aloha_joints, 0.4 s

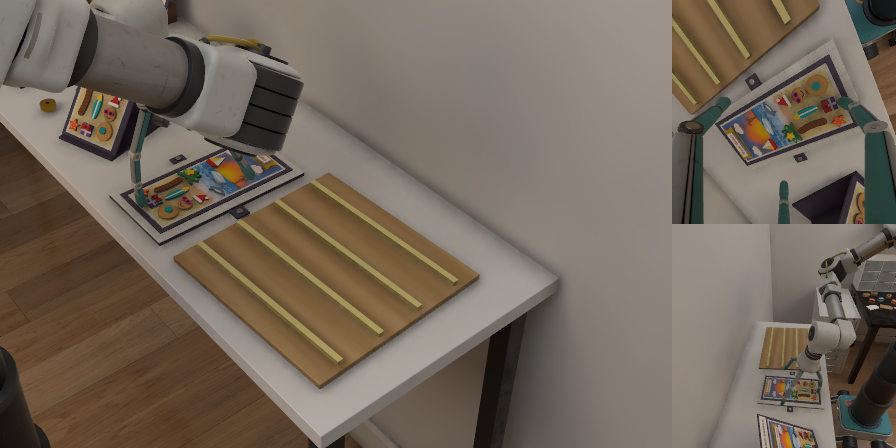R joints 55 3 -103 94 40 -82 -23, 440 168 46, 22 1 -97, -54 84 -11, 175, tips 0 -96 200, 84 48 199, -83 48 200. Torso joints 532. Base. Camera -70 -912 925, 45 62 -65, 81 -59 0
[0.963, 0.060, -1.797, 1.648, 0.704, -1.423, -0.399, 1.00, 0.000, -0.096, 0.200, 0.084, 0.048, 0.199, -0.083, 0.048, 0.200, 0.532, 0.000, 0.000, 0.000]

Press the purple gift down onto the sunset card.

[0.982, -0.007, -1.773, 1.585, 0.740, -1.438, -0.417, 1.00, 0.000, -0.096, 0.200, 0.083, 0.049, 0.199, -0.084, 0.048, 0.199, 0.532, 0.000, 0.000, 0.000]
